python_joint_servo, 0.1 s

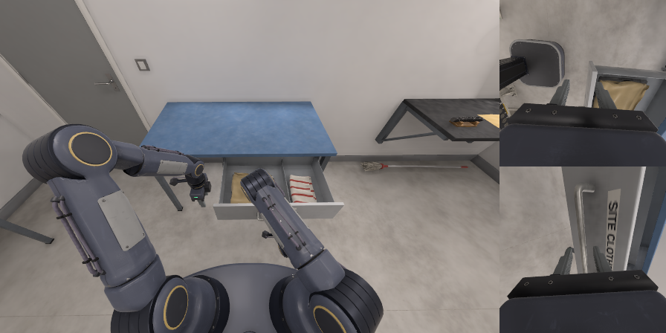R joints -31 96 -30 124 12 -69 -64, 412 -157 106, 72 0 -69, 69 0 72, 40. L joints 2 36 4 108 -35 42 119, 443 202 297, 0 0 -100, 100 0 0, 50. Torso joints 592. Base. Camera 52 0 960, 66 -1 -75, -1 -100 0
right.servo_j([-0.533, 1.670, -0.528, 2.158, 0.210, -1.209, -1.120])
right.gripper.move(0.040)
left.servo_j([0.038, 0.627, 0.071, 1.889, -0.604, 0.727, 2.070])
left.gripper.move(0.050)
torso.move(0.592)
base.move(0.000, 0.000, 0.000)

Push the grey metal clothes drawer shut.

right.servo_j([-0.516, 1.698, -0.532, 2.108, 0.213, -1.197, -1.123])
